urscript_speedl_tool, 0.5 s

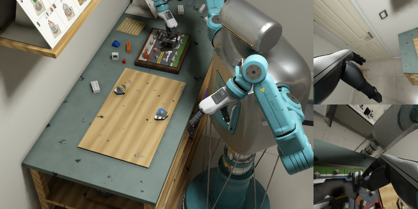R 97 1390 1826, 0 100 0, 56 0 -83, 2, tips 15 34 124, 16 59 125, 6 44 72. L 171 977 868, 0 100 0, 93 0 37, 96, tips 15 12 123, 21 -106 124, 4 -106 125. Base. Camera 1509, 1 72 70, 100 -2 0

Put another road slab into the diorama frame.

speedl(in_tool([0.035, -0.052, 0.000, -0.01, -0.01, 1.17]), a=5) # right
rq_move(254) # right
set_thumb([0.000, 0.000, 0.000]) # right
set_index([0.000, 0.000, 0.000]) # right
set_middle([0.000, 0.000, 0.000]) # right
speedl(in_tool([0.000, 0.000, 0.000, 0.00, 0.00, 0.00]), a=5) # left
rq_move(0) # left
set_thumb([0.000, 0.000, 0.000]) # left
set_index([0.000, 0.000, 0.000]) # left
set_middle([0.000, 0.000, 0.000]) # left
set_base([0.000, 0.000, 0.000])
